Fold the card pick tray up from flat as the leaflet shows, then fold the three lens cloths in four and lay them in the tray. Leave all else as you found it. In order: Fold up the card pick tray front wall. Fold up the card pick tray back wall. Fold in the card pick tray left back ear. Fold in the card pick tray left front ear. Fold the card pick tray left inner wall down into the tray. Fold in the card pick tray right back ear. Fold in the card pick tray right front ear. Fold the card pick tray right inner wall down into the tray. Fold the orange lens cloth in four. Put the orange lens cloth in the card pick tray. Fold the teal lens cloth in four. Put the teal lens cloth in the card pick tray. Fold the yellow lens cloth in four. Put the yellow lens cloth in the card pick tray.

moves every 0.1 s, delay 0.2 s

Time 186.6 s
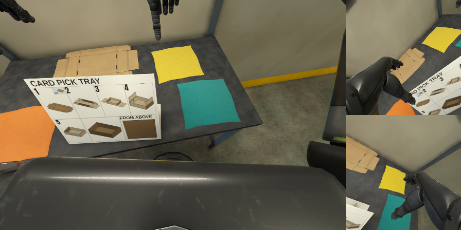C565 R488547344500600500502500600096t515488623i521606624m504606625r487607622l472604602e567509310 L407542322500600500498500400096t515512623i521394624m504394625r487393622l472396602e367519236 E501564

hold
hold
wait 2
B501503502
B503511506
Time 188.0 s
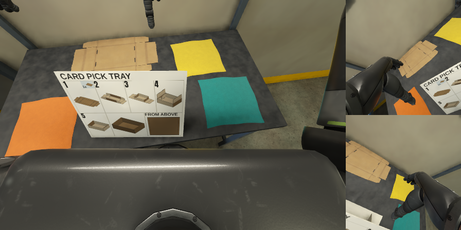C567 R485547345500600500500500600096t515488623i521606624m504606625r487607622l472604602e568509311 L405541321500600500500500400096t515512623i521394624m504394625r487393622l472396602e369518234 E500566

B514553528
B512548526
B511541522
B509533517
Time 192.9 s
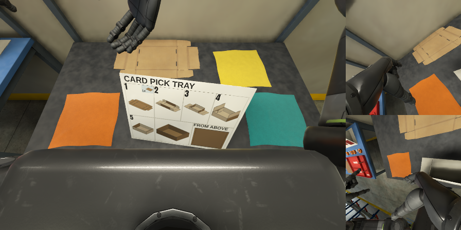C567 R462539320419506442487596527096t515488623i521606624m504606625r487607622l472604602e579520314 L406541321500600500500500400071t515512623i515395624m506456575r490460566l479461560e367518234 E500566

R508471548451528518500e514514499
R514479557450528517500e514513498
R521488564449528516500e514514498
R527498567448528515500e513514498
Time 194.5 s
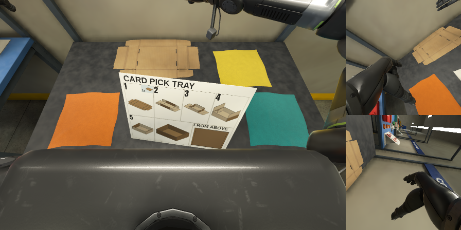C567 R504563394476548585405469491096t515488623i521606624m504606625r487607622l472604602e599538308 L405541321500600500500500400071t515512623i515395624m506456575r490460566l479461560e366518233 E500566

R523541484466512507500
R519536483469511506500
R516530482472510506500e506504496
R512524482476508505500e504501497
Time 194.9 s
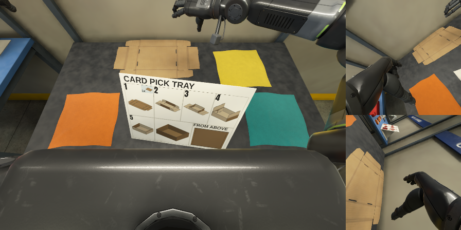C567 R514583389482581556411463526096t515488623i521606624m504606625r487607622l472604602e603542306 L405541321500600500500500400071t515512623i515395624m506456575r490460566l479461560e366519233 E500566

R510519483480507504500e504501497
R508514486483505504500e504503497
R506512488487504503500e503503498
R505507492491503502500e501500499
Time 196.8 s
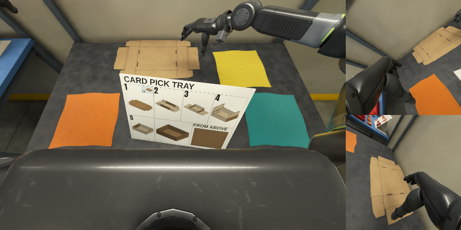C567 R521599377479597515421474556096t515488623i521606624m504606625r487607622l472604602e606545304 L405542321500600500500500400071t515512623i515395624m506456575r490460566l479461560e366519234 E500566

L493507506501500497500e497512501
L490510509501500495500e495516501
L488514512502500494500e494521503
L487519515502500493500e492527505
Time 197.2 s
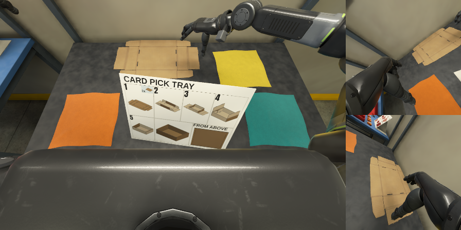C567 R521598377479597515421474556096t515488623i521606624m504606625r487607622l472604602e606544304 L404543323503600500500500400071t515512623i515395624m506456575r490460566l479461560e365521234 E500566

L488525518501501493500e492531509
L490530521501502492500e493534513
L494534525501503492500e494536517
L500539528501504493500e495536522
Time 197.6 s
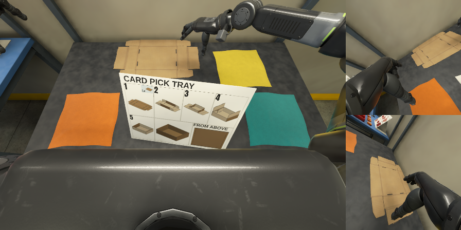C567 R521598377479597515421474556096t515488623i521606624m504606625r487607622l472604602e606544304 L399551329513599502499502400071t515512623i515395624m506456575r490460566l479461560e363530236 E500566

L506543531500506494500e498537526
Re501500500 L513545533500507495500e501534531
L521546534500508496500e504532534
L529545535501510498500e507528537
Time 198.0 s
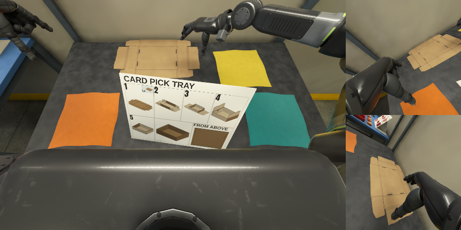C567 R521598377479597515421474556096t515488623i521606624m504606625r487607622l472604602e606544304 L399567340523597501493503400071t515512623i515395624m506456575r490460566l479461560e361545244 E500566

R501499499 L536545534501512501500e510524540
L540542532502513503500e512519540
L543538529502514505500e514514540
L543535527502514506500e516510540
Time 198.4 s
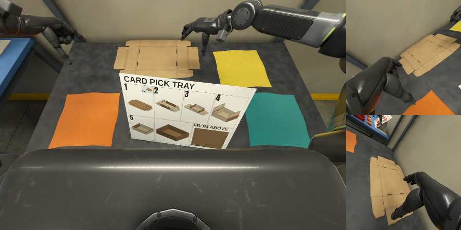C567 R521598377479597515421474556096t515488623i521606624m504606625r487607622l472604602e606544304 L410585354525597498479503402071t515512623i515395624m506456575r490460566l479461560e364556258 E500566

L543530524503514507500e518505540
L540527520503513508500e518502536
L537523516503512509500e517500532
L531518514503511509500e516497528
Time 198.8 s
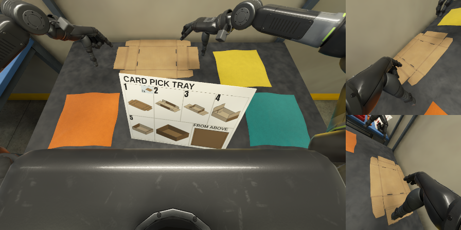C567 R521598376479597515421474556096t515488623i521606624m504606625r487607622l472604602e606544304 L426599364516599496460503408071t515512623i515395624m506456575r490460566l479461560e369560274 E500566

L526514511503510508500e514496523
L521510509503509507500e513494520
L516508506503506505500e510497514
L510505504502504504500e507497510
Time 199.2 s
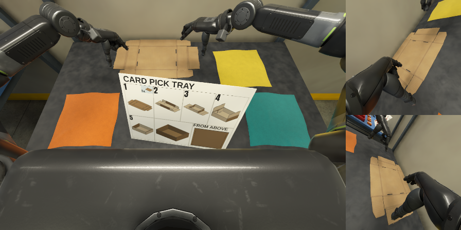C567 R521598376479597515421474556096t515488623i521606624m504606625r487607622l472604602e606544304 L437606370505600498447501415071t515512623i515395624m506456575r490460566l479461560e376560286 E500566

L505502501501502502500
hold
hold
hold
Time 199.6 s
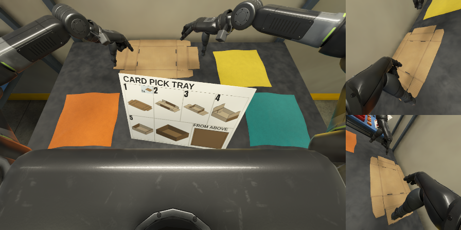C567 R521598376479597515421474556096t515488623i521606624m504606625r487607622l472604602e606544304 L440608371500600500443500418071t515512623i515395624m506456575r490460566l479461560e379558290 E500566

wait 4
L501498498
hold
hold
hold
L504506498t500498501i500502501
L507513498500499500500t500493501i500508501
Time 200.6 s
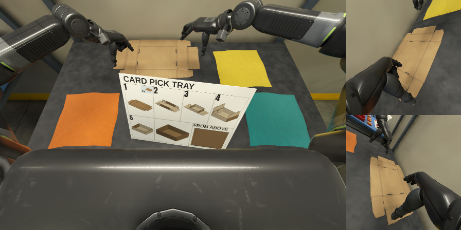C567 R521598376479597515421474556096t515488623i521606624m504606625r487607622l472604602e606544304 L440608371500600500443500418071t515512623i515395624m506456575r490460566l479461560e379558290 E500566

L510519497500498500500t500488501i500512501
L510518498501497500500t500486501i500512498
L510518497i500512491
L510518497501498500500i500513484
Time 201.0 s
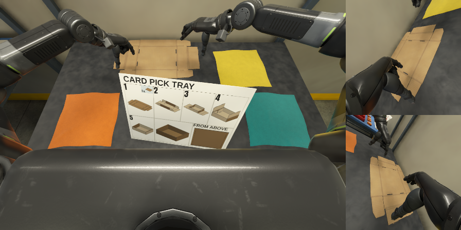C567 R521598376479597515421474556096t515488623i521606624m504606625r487607622l472604602e606544304 L442612371500600500444500417062t515507624i515404625m506456575r490460566l479461560e379560290 E500566

L510519497500498500500t500499497i501510485
L510519497500498500500t500496493i500503492
L510518498500498500500t500490486i500501497
L510518497500498500500t500489484
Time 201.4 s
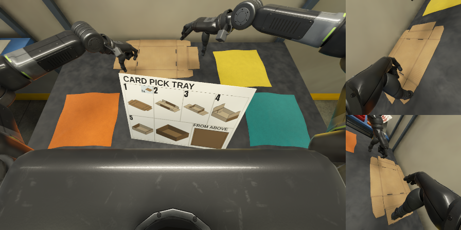C567 R521598376479597515421474556096t515488623i521606624m504606625r487607622l472604602e606544304 L446620370500600500446500416042t515496624i516421610m506456575r490460566l479461560e381563291 E500566

L510518497500498500500t501488495i501507498m500500499r500500499l500500499
L510517497500498500500t499505504i500501500r500499500
L506511499501498500500t500501497
L503504499t500496496i501504499m500500499r500500499l500500499
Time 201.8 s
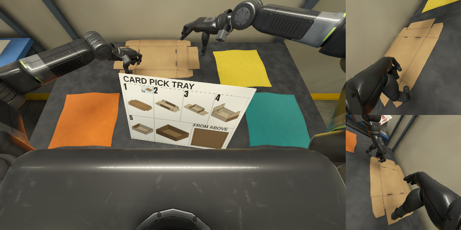C567 R521598376479597515421474556096t515488623i521606624m504606625r487607622l472604602e606544304 L450627369500600500449500414028t516483610i516423607m506456575r490460566l479461560e383567293 E500566

Lt500501496i500499500m500500501r500500501l500500501
Lt499501500i500500499
Lt500501498i499496501m500500501r500500501l500500501
hold
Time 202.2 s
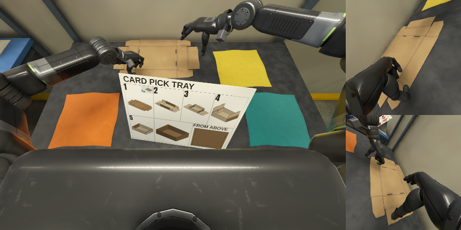C567 R520598376479597515421474556096t515488623i521606624m504606625r487607622l472604602e606544304 L451631369500600500450500413025t516482609i517427607m506456574r490460565l478461559e384569293 E500566

hold
hold
L500499499
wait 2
L500500504501505502500t499505504i499495505
L500502509503510503500t499510511i499490513
L500503513504513503500t499513515i499486516
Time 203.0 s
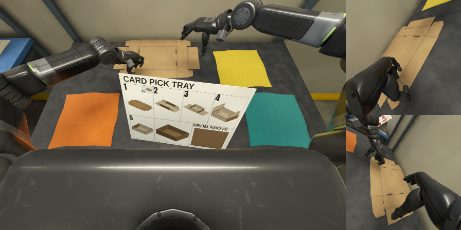C567 R521598376479597515421474556096t515488623i521606624m504606625r487607622l472604602e606544304 L451631369500600501450500414029t516483607i516423608m506456575r490460566l478461560e384569293 E500566

L499503513505513503500t499517512i500485511
L499503513505513503500t500517506i501485504
L500503513505513503500t502514501i501488500
L500503513504512503500t501508499e509498509
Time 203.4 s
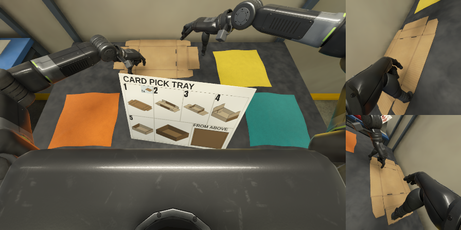C567 R521598376479597515421474556096t515488623i521606624m504606625r487607622l472604602e606544304 L451632374496600506436502423056t514501624i515404625m506456575r490460566l478461560e386569295 E500566

L499503513504513504500
L499502513504513504500
L499503512504513503500
L500503512505513503500
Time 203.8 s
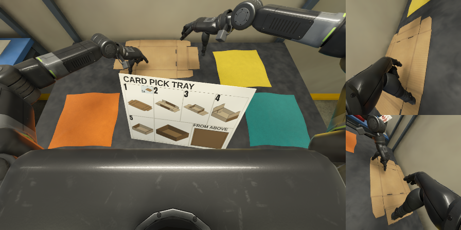C567 R521598376479597515421474556096t515488623i521606624m504606625r487607622l472604602e606544304 L451634380493599512424503435071t516512623i515395624m506456575r490460566l478461560e389569298 E500566

L499504512505513503500
L500503513505513503500
L499503512504512503500
L499503512504513504500
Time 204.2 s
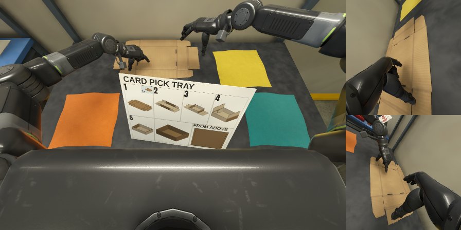C567 R520598376479597515421474556096t515488623i521606624m504606625r487607622l472604602e606544304 L450635386492598519414503450071t516512623i515395624m506456575r490460566l478461560e393571301 E500566

L499503513504513504500
L499503513505513504500
L499503512504512503500
L499501507503508502500
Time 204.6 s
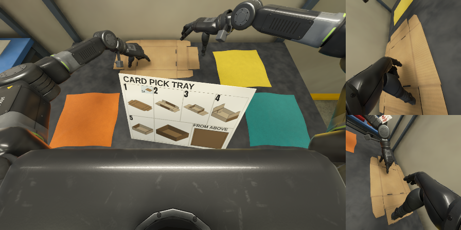C567 R521598376479597515421474556096t515488623i521606624m504606625r487607622l472604602e606544303 L450637391491596525406501465071t516512623i515395624m506456575r490460566l478461560e398573304 E500566

hold
L500499499
hold
L500499499
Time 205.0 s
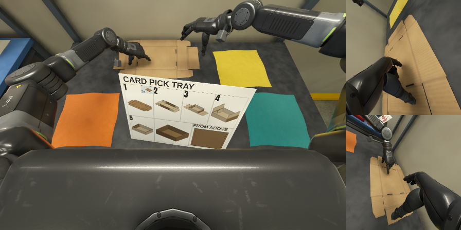C567 R520598376479597515421474556096t515488623i521606624m504606625r487607622l472604602e606544303 L450638394492595529403500474071t516512623i515395624m506456575r490460566l478461560e403575306 E500566

L500500499
L500501499
L500503499
L501504499
L501504499
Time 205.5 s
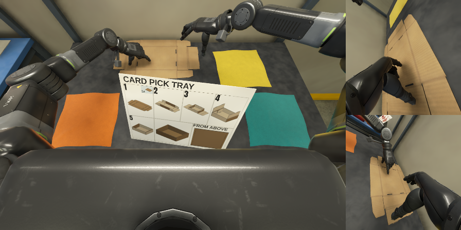C567 R521598376479597515421474556096t515488623i521606624m504606625r487607622l472604602e606544303 L450638394492595529403500474071t516512623i515395624m506456575r490460566l478461560e403575306 E500566

L500504499
L499503499
L499504499
L499505499
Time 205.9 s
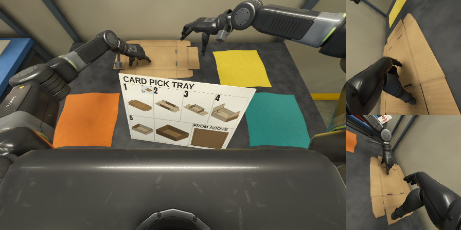C567 R521598376479597515421474556096t515488623i521606624m504606625r487607622l472604602e606544303 L450640394492595529403500474072t515512623i515394623m506456575r490460566l478461560e403576306 E500566

hold
hold
hold
hold
hold
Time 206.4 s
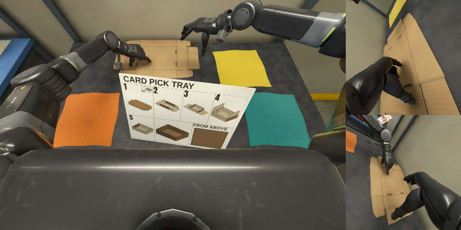C567 R520598377479597515421474556096t515488623i521606624m504606625r487607622l472604602e605544304 L450641394492595530404500474072t515513623i515394623m506456575r490460566l478461560e404576306 E500566

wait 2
Rm500499500 Li501502500
Ri498500500m500485500r500492501l500498501
Ri496500500m500453485r500462496l502480507 Li501504501
Ri495500500m501445465r502437471l505449498 Li501506502
Rm502458453r502446450l507438471 Li501508503
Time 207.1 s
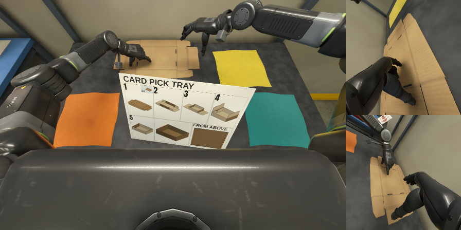C567 R520598377479597515421474556096t515488623i520606624m504597625r487601622l472603603e605544304 L450641395492595530403500474073t515513623i515394623m506456575r490460566l478461560e404576306 E500566

Ri498500500m502482464r502473451l505458452 Li501509503
Rr501495473l502485462 Lt501498501i501511503
Rl500500485 Li501512503
Rr500501497l501500497 Lt501497501i501512503
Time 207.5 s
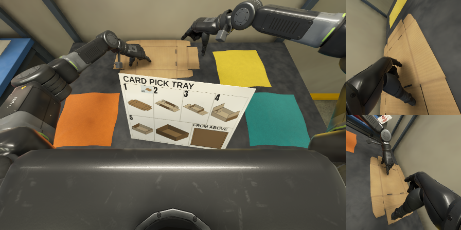C567 R520598377479597515421474556072t515488623i516605624m506544577r489540571l479537570e605544304 L450640395493595530403501474072t515514623i515396624m506456575r490460566l478461560e404576306 E500566

Rl501500498 Li501512503
Lt501496501
hold
Rl500501499 Lt501495502
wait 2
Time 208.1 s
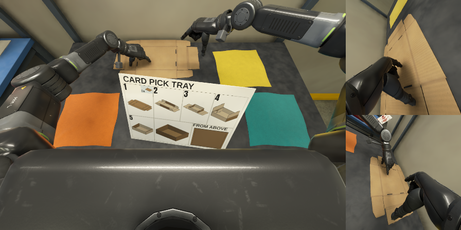C567 R520598377479597515421474556072t515488623i516606624m506543575r490540566l479538561e605544304 L450640395493595530403501474071t515514622i515398625m506456575r490460566l478461560e404577306 E500566

Rl500500499
hold
Lt501495501
hold
hold
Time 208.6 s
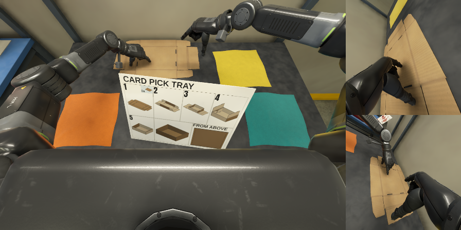C567 R520598377479597515421474556072t515488623i516606624m506543575r490541566l478539560e605544304 L450640395493595530403501474071t515513623i515398625m506456575r490460566l478461560e404577306 E500566

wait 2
Li502511503
hold
L497505498t501495501
Li502510502
